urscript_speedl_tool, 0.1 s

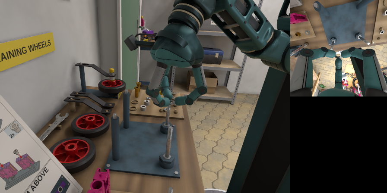R 63 186 356, 0 100 1, 72 0 70, 16, tips 0 -17 136, 14 8 137, -14 8 137. Base. Camera 329, 2 43 90, 100 -4 0

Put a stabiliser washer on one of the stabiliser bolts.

speedl(in_tool([-0.026, -0.025, 0.080, 0.00, 0.00, 0.00]), a=5)
rq_move(253)
set_thumb([0.000, 0.000, 0.000])
set_index([0.000, 0.000, 0.000])
set_middle([0.000, 0.000, 0.000])
set_base([0.000, 0.000, 0.00])
